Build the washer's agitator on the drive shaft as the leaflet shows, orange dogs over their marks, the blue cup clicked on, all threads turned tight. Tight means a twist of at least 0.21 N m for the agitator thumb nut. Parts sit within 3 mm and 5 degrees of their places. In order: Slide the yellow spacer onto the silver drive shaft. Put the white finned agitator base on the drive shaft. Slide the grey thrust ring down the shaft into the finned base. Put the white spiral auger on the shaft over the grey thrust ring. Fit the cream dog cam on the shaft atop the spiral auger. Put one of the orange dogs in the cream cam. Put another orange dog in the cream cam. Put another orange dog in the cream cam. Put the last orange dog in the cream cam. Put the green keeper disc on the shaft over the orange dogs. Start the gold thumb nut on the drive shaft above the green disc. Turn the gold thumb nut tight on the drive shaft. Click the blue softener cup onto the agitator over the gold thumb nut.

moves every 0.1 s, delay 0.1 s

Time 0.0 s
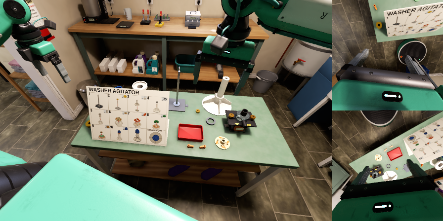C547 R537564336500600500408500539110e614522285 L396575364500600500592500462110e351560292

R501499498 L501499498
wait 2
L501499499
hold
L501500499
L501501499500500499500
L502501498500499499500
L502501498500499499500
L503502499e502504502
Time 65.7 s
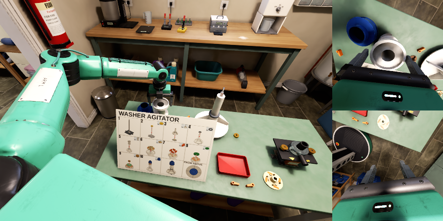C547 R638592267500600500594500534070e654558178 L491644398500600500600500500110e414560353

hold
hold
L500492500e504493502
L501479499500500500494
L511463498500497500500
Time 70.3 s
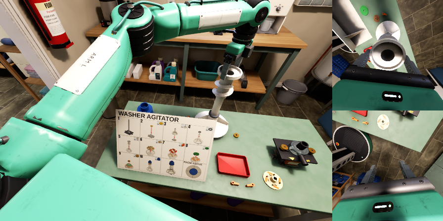C547 R637592267500600500594500534070e654558178 L565582382500600500571500571097e478530348

L499503499
L498503499
L498502499
hold
hold
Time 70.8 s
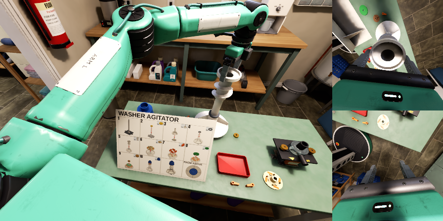C547 R637592267500600500594500534070e654558178 L566584382500600500571500571097e478531348

hold
L498505499
L498517499
L498528499
L498533499
L498534499
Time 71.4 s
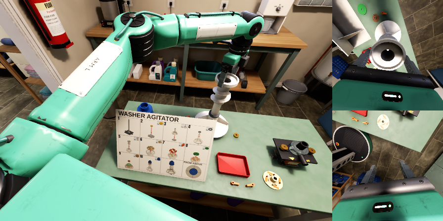C547 R637592267500600500594500534070e654558178 L565594382500600500571500571097e477537350

L498534498
L499531498
L499526499
L499521499
L498516499
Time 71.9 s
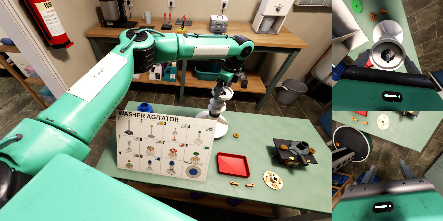C547 R637592267500600500594500534070e654558178 L566611382500600500571500571097e477546351

L498509499
L498503499
hold
hold
hold
R496511506500501500469 L499500499500500500513
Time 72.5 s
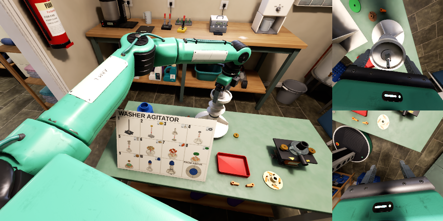C547 R637592267500600500594500534070e654558178 L565613382500600500571500571097e477548352

R493524513500502500500
R490537520500503500500
R488545525500504500500 L498497500
R486551527500504500500 L498487500
R485553528500504500500e504526530 L498476500
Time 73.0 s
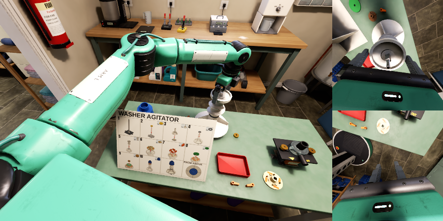C547 R633612278499600499596501529039e656567189 L565612382500600500571500571110e477547351

R485554528500504500500 L498467499
R486552528501504499500 L494463498e499481498
R486553528501505500500 L479466495e481479503
R487552528501505500500 L462473492e463481508
R486549527500504499500 L450483489
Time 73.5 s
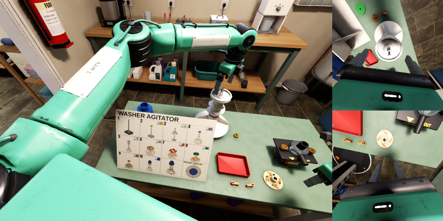C547 R627638292499600500598501522039e655583206 L560597380500600500571500571110e467537353

R487544524500503499500 L444491488499500500500
R491535519501503500500 L442494487
R495523513501502500500 L444494487
R497511505 L448494487e451495499
R498502501 L454495488e458496497
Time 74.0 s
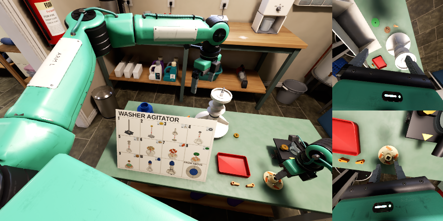C547 R623658302499600499599501517039e652593214 L533592374501600500571500571110e438533355

L464496491e469498497
R499499500 L474498494
L487499497
hold
L499499499
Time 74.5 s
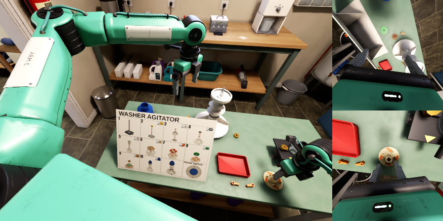C547 R623658302499600500599501517039e652593215 L519591371500600500571500571110e428533354

hold
hold
hold
R501507500500498499500
R502516501501497499500
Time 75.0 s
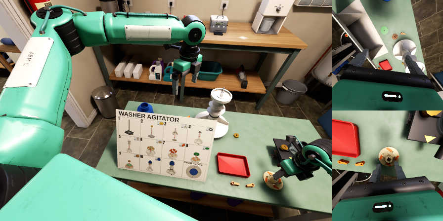C547 R623659302500600500598500518039e652593215 L519591371500600500571500571110e428533354

R502522501501497500500
R502522501500498500500
R500518500
R499514499
R499507499501500499500
